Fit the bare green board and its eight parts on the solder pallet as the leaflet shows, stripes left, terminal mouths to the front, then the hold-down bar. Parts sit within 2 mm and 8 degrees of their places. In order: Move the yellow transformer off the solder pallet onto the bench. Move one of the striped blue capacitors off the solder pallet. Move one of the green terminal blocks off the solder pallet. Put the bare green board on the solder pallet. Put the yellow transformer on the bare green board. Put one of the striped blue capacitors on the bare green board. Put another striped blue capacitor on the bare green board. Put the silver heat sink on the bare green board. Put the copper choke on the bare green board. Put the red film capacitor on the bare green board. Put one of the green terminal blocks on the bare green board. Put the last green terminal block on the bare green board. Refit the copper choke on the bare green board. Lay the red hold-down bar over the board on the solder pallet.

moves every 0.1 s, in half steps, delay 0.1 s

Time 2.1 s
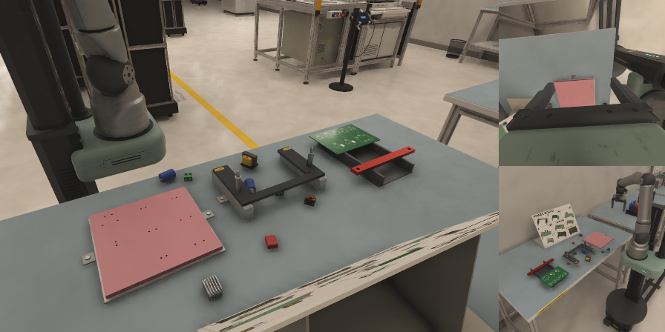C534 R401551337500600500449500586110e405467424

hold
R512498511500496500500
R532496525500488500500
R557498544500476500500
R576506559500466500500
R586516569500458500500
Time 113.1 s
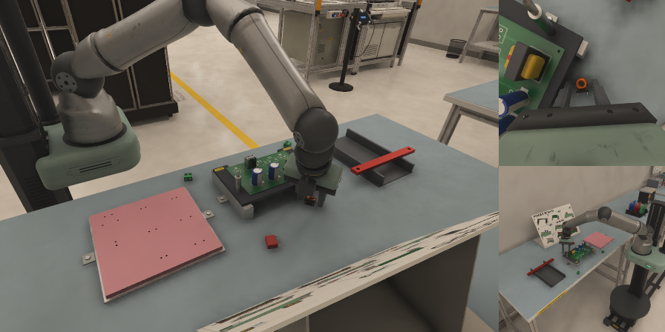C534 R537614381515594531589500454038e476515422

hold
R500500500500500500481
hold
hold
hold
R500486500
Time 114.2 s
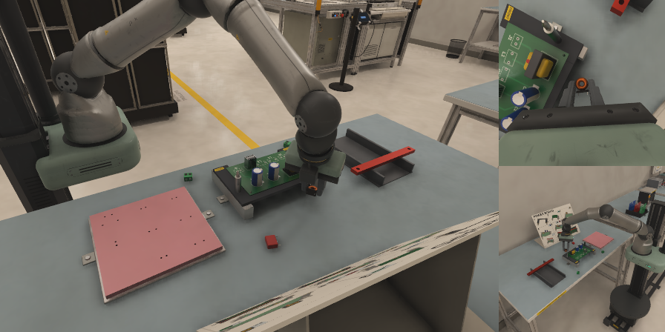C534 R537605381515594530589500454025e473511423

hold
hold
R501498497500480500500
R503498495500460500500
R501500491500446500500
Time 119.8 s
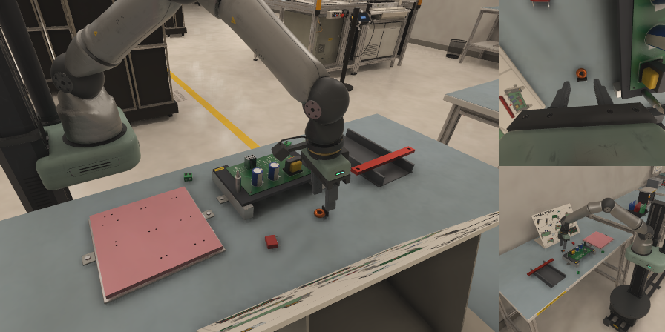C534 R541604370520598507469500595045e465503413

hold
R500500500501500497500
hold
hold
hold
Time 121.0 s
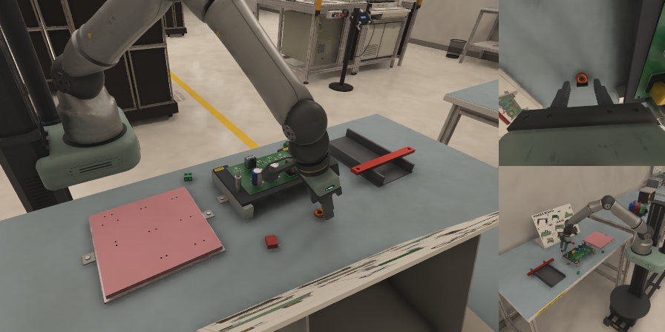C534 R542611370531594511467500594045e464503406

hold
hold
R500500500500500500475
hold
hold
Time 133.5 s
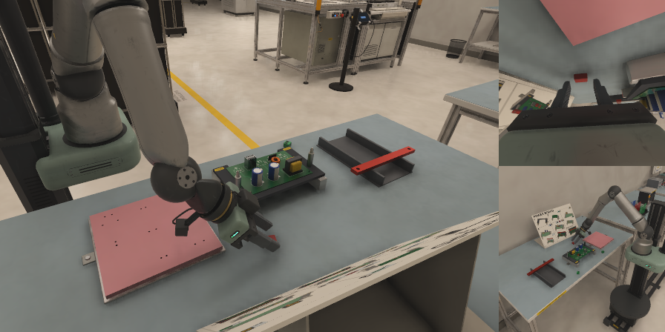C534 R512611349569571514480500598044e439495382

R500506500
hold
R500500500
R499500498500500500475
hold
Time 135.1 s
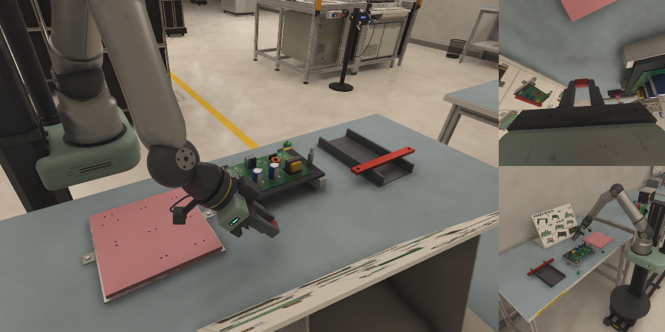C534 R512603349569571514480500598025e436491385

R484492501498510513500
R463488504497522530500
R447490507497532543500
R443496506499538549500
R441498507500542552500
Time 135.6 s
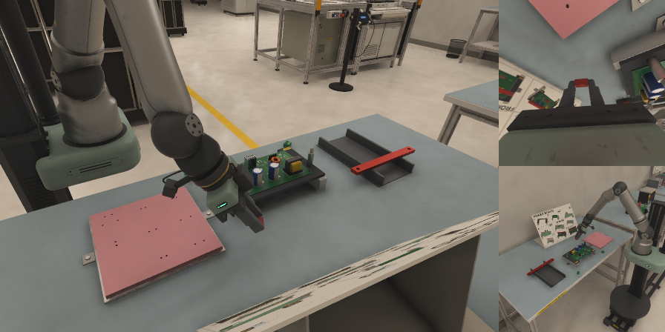C534 R504601350552585502499499600025e436485395

R442500509506542555500
R442502511509542554500
R442504511513542553500
R441504513518542553500
R444504516521542552500
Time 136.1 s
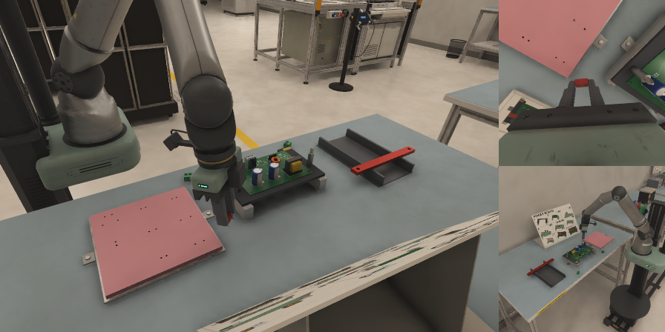C534 R488601353506600499538499593025e449486415

R446504520526542548500e558556498
R447506519530542547500
R450508521535542543500
R454508521538542538500
R460510519536538532500
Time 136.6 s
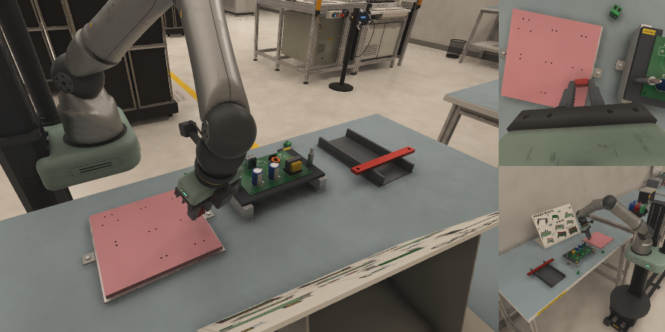C534 R474602358469590531571500571025e463500413

R468512519534532527500
R477514514528526520500
R486512509519518513500
R493508504510510505500
hold
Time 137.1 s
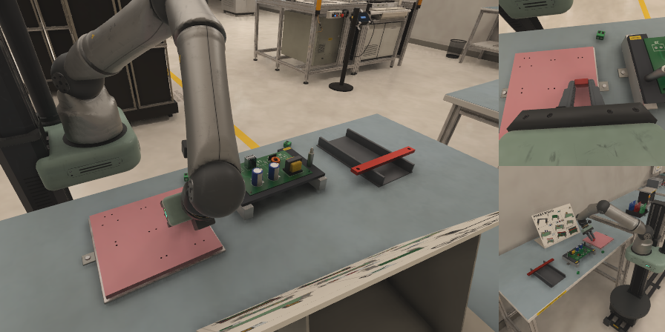C534 R467606362465572560586500551025e467513399

R500500500500500500500
hold
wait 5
R500502500
R501506497503500501500
R501508496
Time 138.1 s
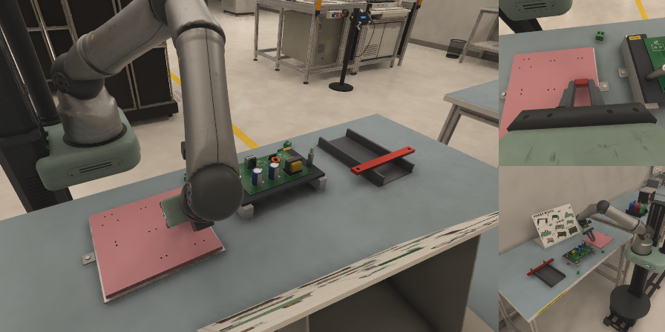C534 R467606362465571561586500550025e467513398

R501508496501498502500
R500508500
R500510500500500500500
R500510500
R500508500
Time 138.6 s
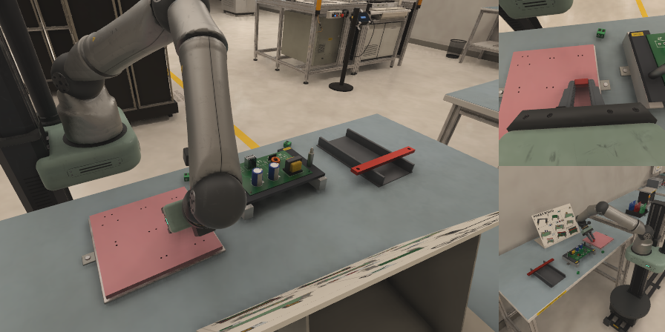C534 R468608361464570561586500551025e468516397

R500508500
hold
R500500500
hold
hold
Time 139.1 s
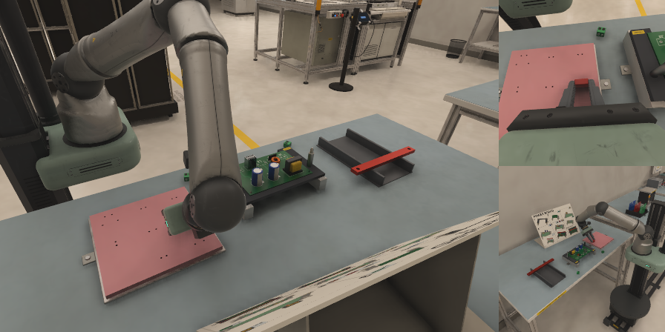C534 R468609361464570561586500551025e468516397

hold
hold
hold
R500500500500500500512
hold
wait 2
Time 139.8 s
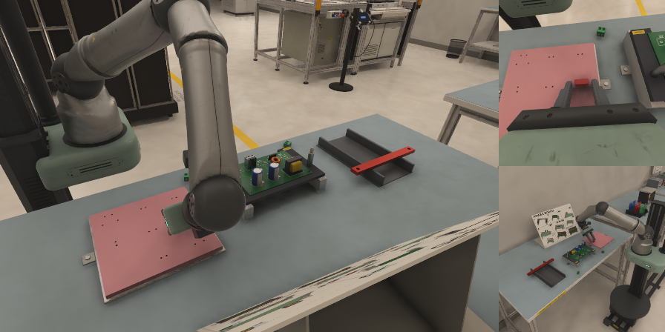C534 R468609361464570561586500551037e468516397

hold
R500482500
R500458500
R497454499495490497500
R496468499489476493500
R494482500485458488500
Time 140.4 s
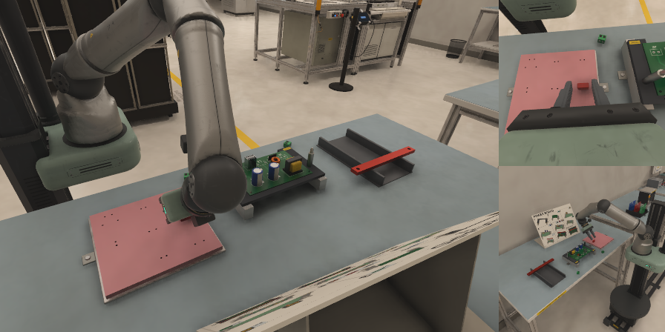C534 R467602361462573557583500556037e467511399

R493492498482446483493
R494498496480440477500
R496498495481438475500
R499498496485438473500
R499498498488438470500
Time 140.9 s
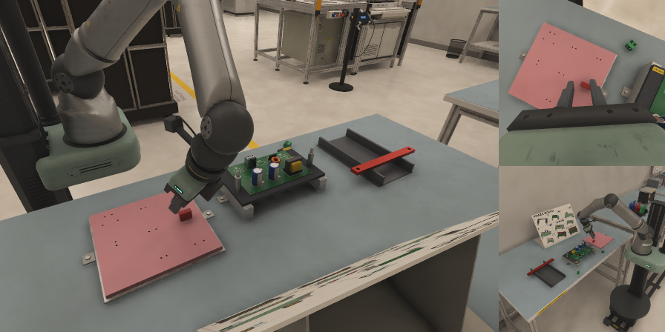C534 R466600360457588521544500590030e461497414

R502498499490438470500e448444534
R503498501494440470500
R505500503498440469500
R503500501503440470500
R503498503506442473500
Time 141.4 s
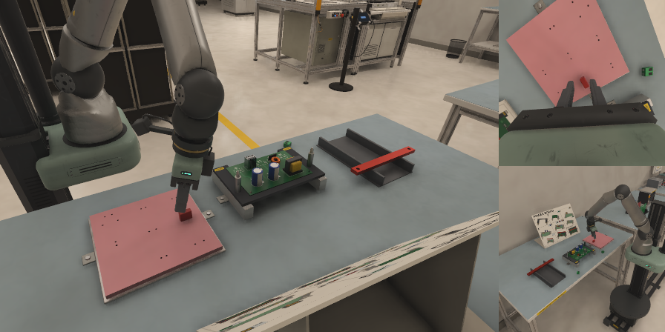C534 R466600360480598497487500599030e446482420

R504498505508448474500
R502500506508460479500
R501502504506472485500
R503502503504484492500
hold
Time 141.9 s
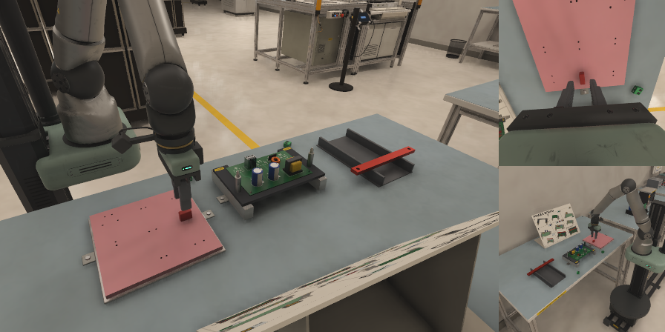C534 R467600361500600499450501587030e433476414

hold
hold
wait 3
R500524500
R502546499501502502500
R502548499
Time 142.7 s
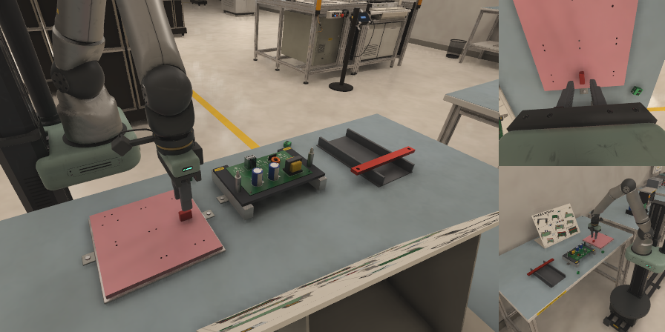C534 R467602362501600500449501586030e433476413

R500536500
R498520501
hold
hold
R500500500500500500477
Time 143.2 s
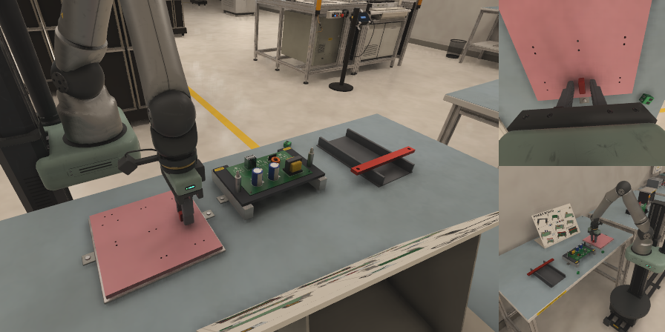C534 R467610362500600500450500587030e438480409

hold
hold
hold
R502496499
R502476499
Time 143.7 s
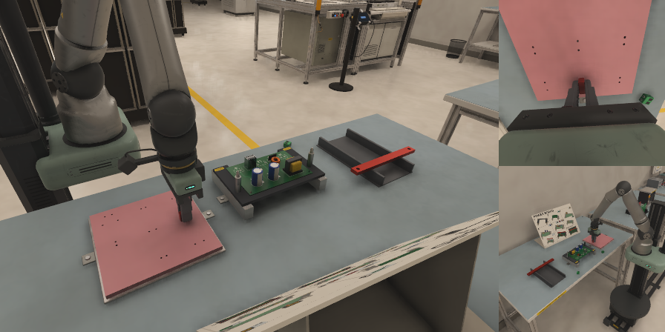C534 R467610362500600500450500587011e438480409

R500454500500500500504
R498452501
R500464500
R500482500
hold
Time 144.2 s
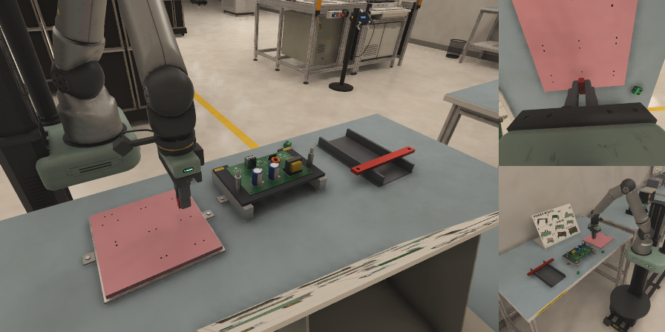C534 R467600362500600500450500586011e433476413

R500500500
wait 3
R516482516
R532464534
R546446550
R555436558
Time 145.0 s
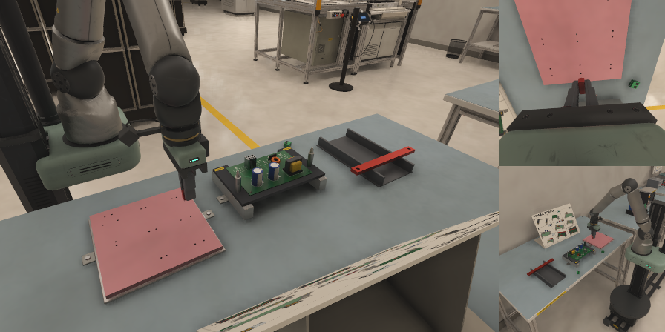C534 R471596365500600500450500587011e431474417

R559432565
R564436567
R567442570
R568452572502498499500
R572470577
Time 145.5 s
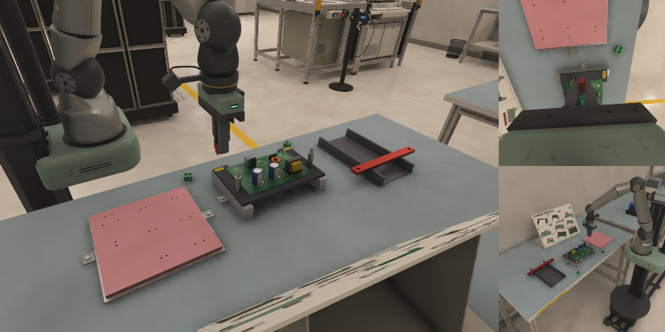C534 R487579383500600500450500587011e425471427

R574494579
R565534569
R552568555e562530522
R535584537
R520582521
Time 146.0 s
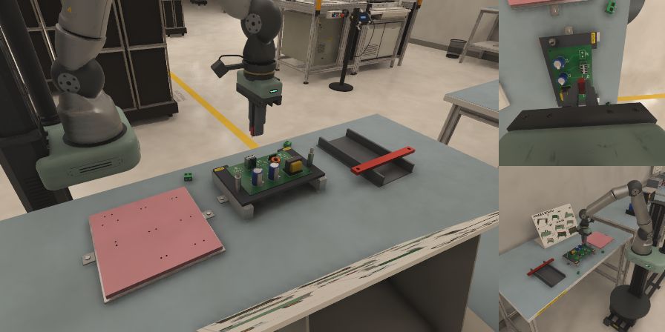C534 R505582402500600500449499586011e435475433

R509564508
R505546503
R501532502500498500500
R501524502
R501512502
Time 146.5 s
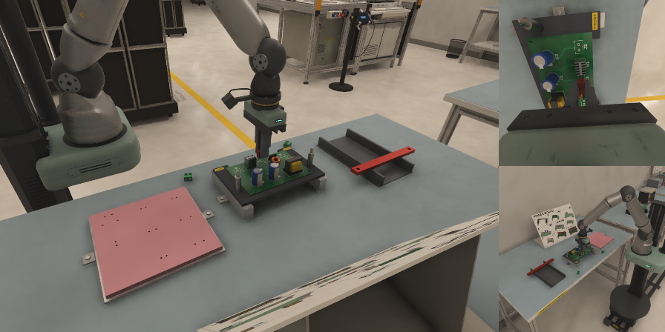C534 R508598405500600500449499586011e445481433

R500504500
hold
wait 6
R500502500
R503504501499502498500
R503508501
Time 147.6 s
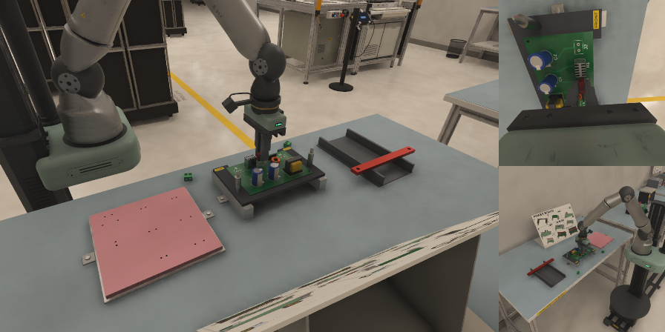C534 R508600405500600500448500586011e446482433

R500510500
R500510500
R502508499
R503508501
R503508501
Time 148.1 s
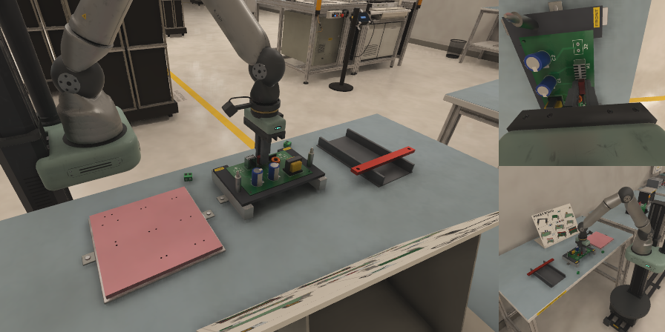C534 R509602405500600500449500586011e448483433

R501508502
R500500500500500500500
hold
hold
hold
hold
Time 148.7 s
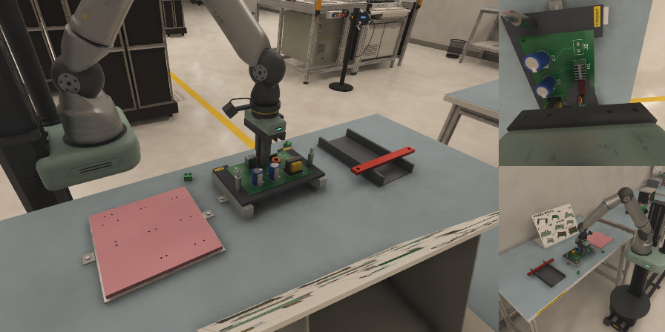C534 R509603405500600500449500586011e448483433

hold
R500500500500500500512
hold
R501500502
R501484502
R500460500
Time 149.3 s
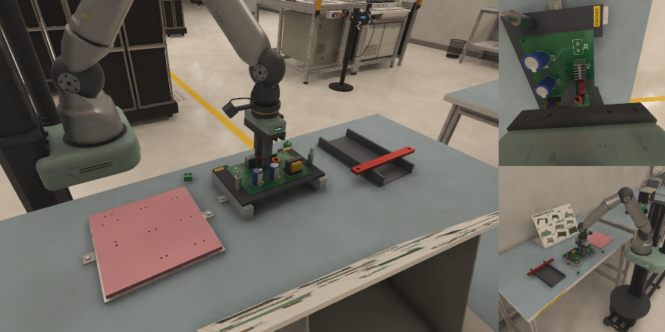C534 R509603405500600500449500586023e448483433

R507450508503490497500
R517454526504472494500
R528468539508454491500
R533484548511438488516
R534498552513430489500
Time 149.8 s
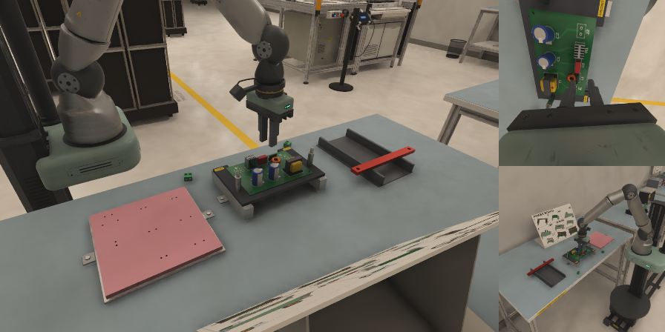C534 R513592412505600505429500570023e442479432

R532502553514430491500
R530506551516430492500
R527508550518430496500
R527510550518430498500
R525512549518430498500
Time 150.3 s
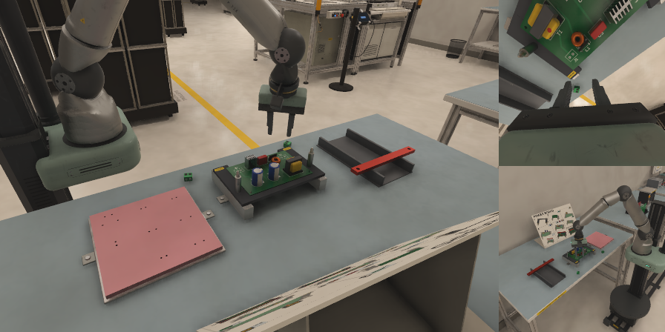C534 R521593426502597523400499510039e447482426

R521514546518430503500
R521514544518430504500
R521518544517430507500
R519520540515430508500e561564505
R519522538514432510500
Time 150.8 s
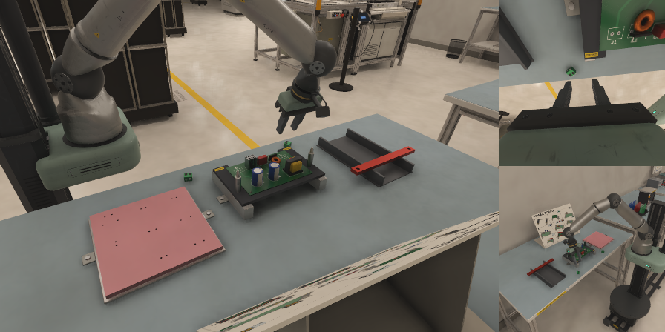C534 R527597438478592532416499445039e461495420

R515524533512438511500
R510524524509450510500
R508522516504464507500
R503514509501478504500
R501506502
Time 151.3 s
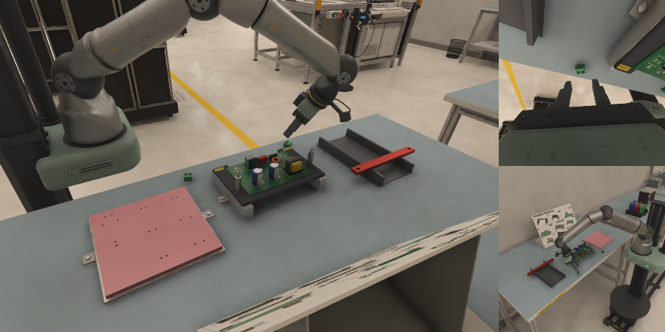C534 R531603445457587524451500413039e474512424

hold
hold
hold
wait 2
R501524502
R499546503502498499500
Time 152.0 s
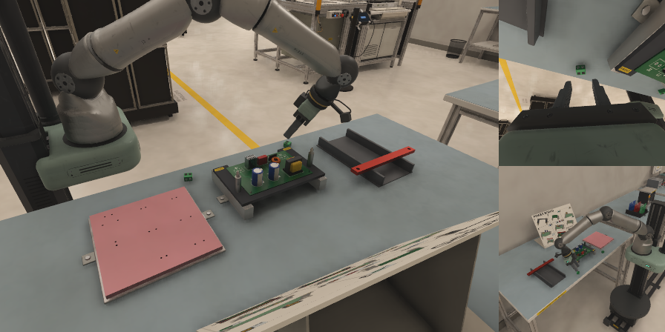C534 R531603445456587524452500412039e475514425

R499550503
R500538500500500500500
R500520500
R500508500
hold
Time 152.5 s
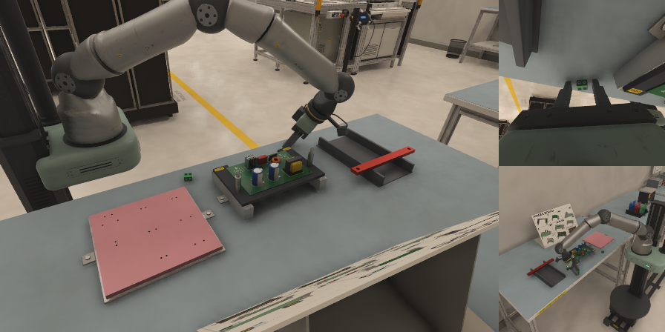C534 R531613445456587524453500412039e478519424

R500500500500500500475
hold
hold
hold
R500496500
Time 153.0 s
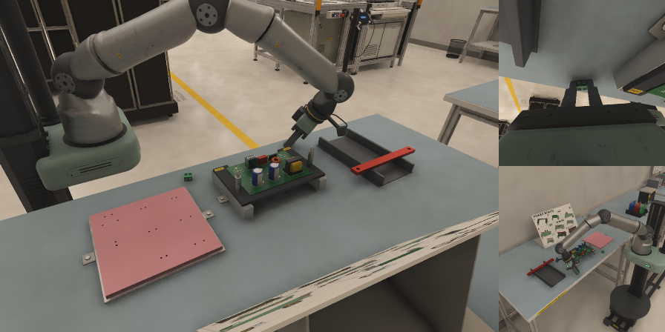C534 R530613445456587524453500412020e478519424

R500476500
R500456500
R500452500
R500462500
R500480500
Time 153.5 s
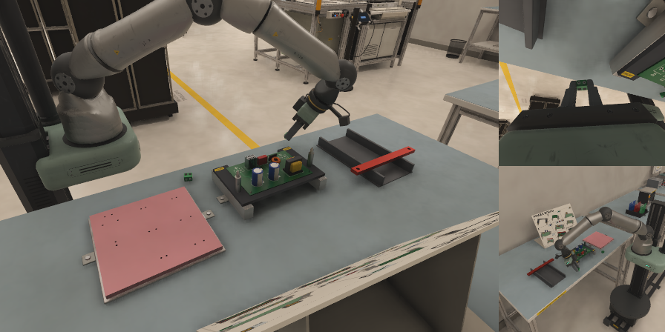C534 R530605445456587524453500412020e476515424

hold
hold
hold
R489486487499506496500
R473470469495514491500
R455458445489524485500
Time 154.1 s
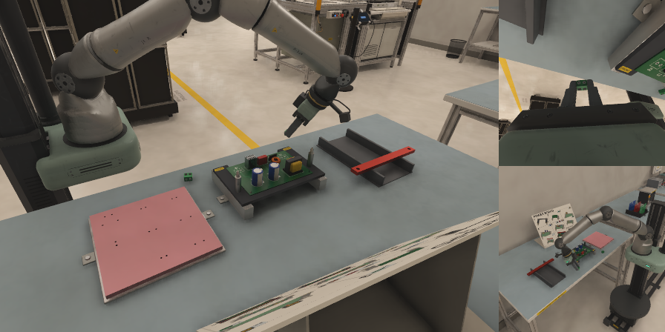C534 R530602444457587524451500413020e474511424

R441458429485534480500
R433462417479542475500
R429470412475548475500
R426480409472550478500
R424486403468550479500
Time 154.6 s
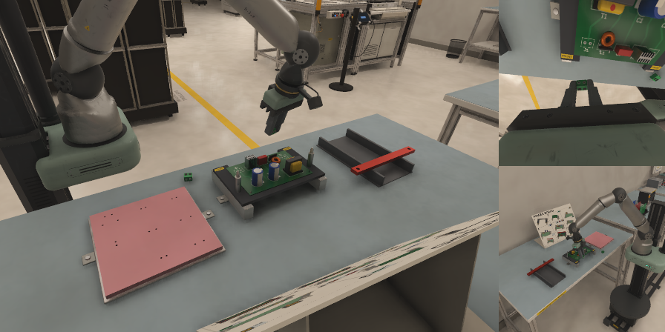C534 R514592425484597519425500434020e449485420

R424492403465552482500
R419494402463554485500
R419498400460554488500
R417502401458554493500
R415504402457556497500
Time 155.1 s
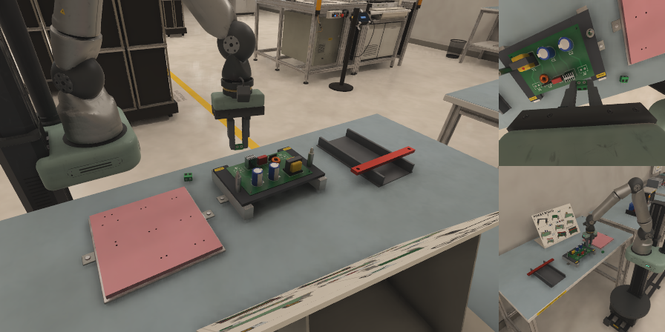C534 R492590398503599489402501479020e426471426

R414506400456556502500
R412510400456558508500
R411512403456558513500e556520524
R409514404455558517500e579534522
R406518407457558523500e600550515
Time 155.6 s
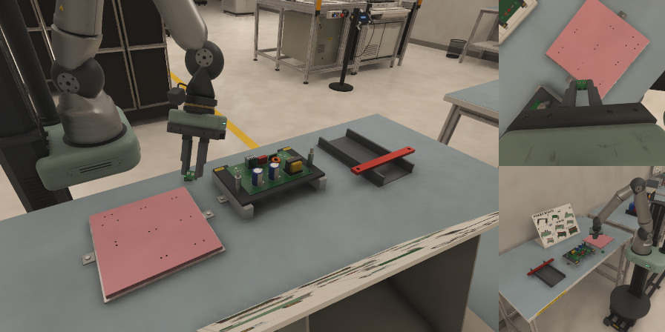C534 R467593371485588454405501532020e428472431

R409522410460558526500
R413526415463558529500
R424532430470552529500
R438536445477544526500
R459534465485530520500
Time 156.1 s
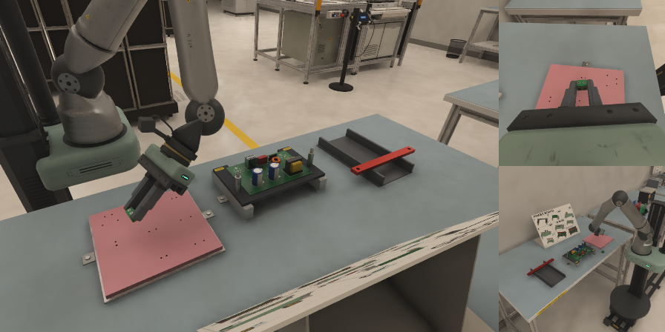C534 R443599349440561449435501576020e458491429

R477528480492518513500
R491516492
hold
R500500500500500500500
hold
